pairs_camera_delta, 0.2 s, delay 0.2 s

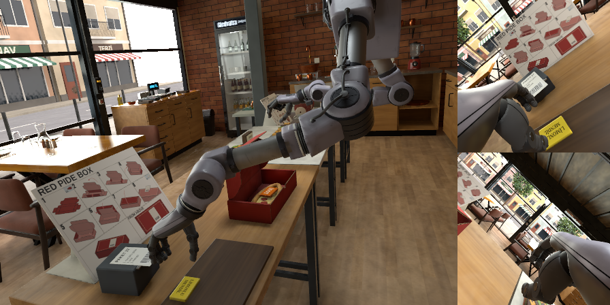R 217 -161 1520, -38 79 48, -89 -45 5, 40, tips 15 20 124, 23 74 125, 5 74 125, -11 40 66, -27 37 59. L -118 242 784, 11 96 27, 93 -1 -36, 55, tips 15 -11 124, 24 -82 125, 5 -82 125, -14 -82 121, -36 -83 109. Base. Camera 1339, -11 -96 -27

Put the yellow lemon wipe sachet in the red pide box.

R: position x=+0 y=+0 z=+0 grip=+1 thumb thumb_x=+0 thumb_y=+0 thumb_z=+0 ring ring_x=+0 ring_y=+0 ring_z=-1 little little_x=+0 little_y=+0 little_z=+0 | L: position x=+2 y=+12 z=+3 grip=+2 thumb thumb_x=+0 thumb_y=+1 thumb_z=+0 index index_x=+0 index_y=-2 index_z=+0 middle middle_x=+0 middle_y=-2 middle_z=+0 ring ring_x=+0 ring_y=-2 ring_z=+0 little little_x=+0 little_y=+0 little_z=+0 | base forward=+0 left=+0 turn_left=+0.0
